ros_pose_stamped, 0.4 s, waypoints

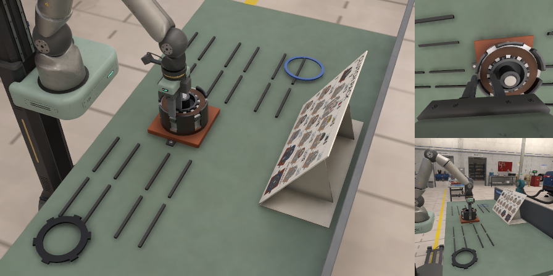R 470 -53 106, 0 -8 -100, 1 100 -8, 31. Base. Camera 1011 -1057 1178, -28 63 -73, 92 39 -1
pose: {position: {x: 0.4703, y: -0.0530, z: 0.1065}, orientation: {x: 0.003, y: 0.999, z: -0.042, w: 0.001}}
gripper: {position: 0.0307}
base: {forward: 0.0000, left: 0.0000, turn_left: 0.000}

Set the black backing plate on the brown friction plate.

pose: {position: {x: 0.4677, y: -0.0608, z: 0.1314}, orientation: {x: 0.000, y: 0.999, z: -0.044, w: -0.002}}
